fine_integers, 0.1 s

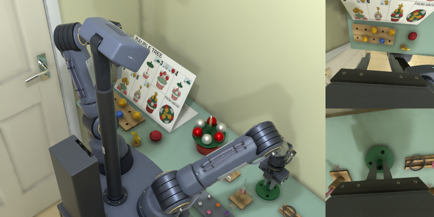R 526 -289 44, 0 0 -100, -1 -100 0, 17. L 302 448 281, 0 0 -100, 2 -100 0, 55. Base. Camera -499 -785 1497, 47 54 -70, 76 -65 2
52601,-28855,4443,-31413,151,6,1690,30202,44823,28070,-31407,-250,-27,5533,0,0,0

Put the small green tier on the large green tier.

52596,-28868,5170,-31394,147,-24,21,30213,44831,28064,-31390,-259,-9,5533,12,-7,1
